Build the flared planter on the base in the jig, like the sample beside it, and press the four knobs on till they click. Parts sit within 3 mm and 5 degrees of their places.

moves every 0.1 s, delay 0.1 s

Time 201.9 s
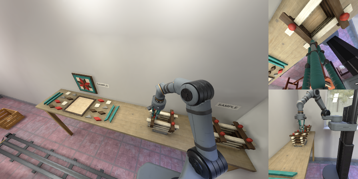C540 R544666364500600500596500473024e561559319

hold
R495505500
R490509499
R491510499
R496509500e498507504
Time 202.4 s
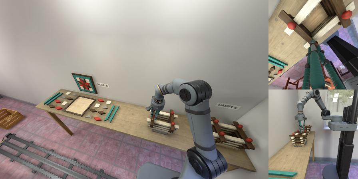C540 R542668364500600500596500473024e559560320

R499508500e501507502
R501506500
R500507500
R499508500
R500510500
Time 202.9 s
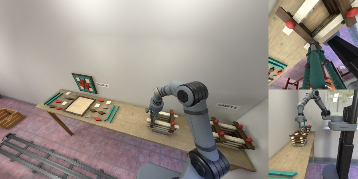C540 R541673364500600500596500473024e559563321

R501511500
R500511500
R500514499
hold
hold
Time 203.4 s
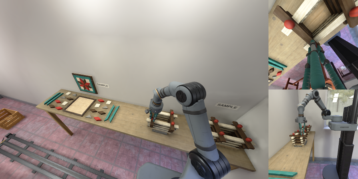C539 R541675365499600501596501473024e558564324

R500508500
R500502500
R500499500
R500498500
hold
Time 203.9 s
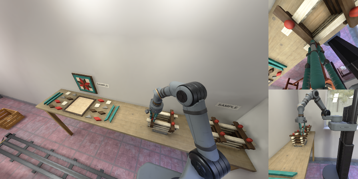C540 R541675364500600501596501473024e559563321

hold
R500498499499500499514
hold
hold
hold
hold
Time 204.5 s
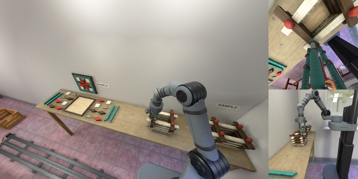C540 R541674364500600500596500473038e558563322

hold
R500496500
R500490500
R499480497500500500540
R498470492500500500540
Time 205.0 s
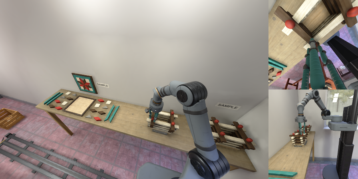C540 R541672364500600500596500473038e559562321

R497465485500500500540
R496465477500500500540
R495469476499500500540
R496475479499500500540
R497483485499500500540
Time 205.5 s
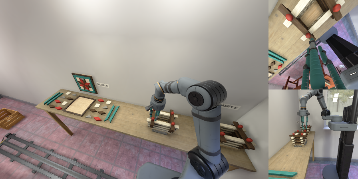C540 R540655355500600501596500473040e562553308

R498489491499500500540
R499494496499500500536
hold
R500500500
hold
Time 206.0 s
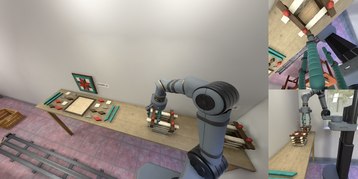C540 R539649350500600500596500473081e563550303

hold
hold
hold
hold
hold
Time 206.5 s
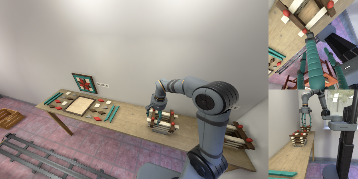C540 R539649350500600500596500473090e563550303

hold
hold
hold
hold
hold
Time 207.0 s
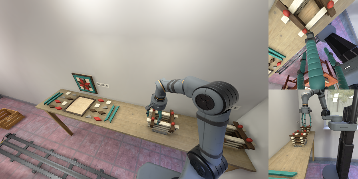C540 R539649350500600500596500473090e563550303

done
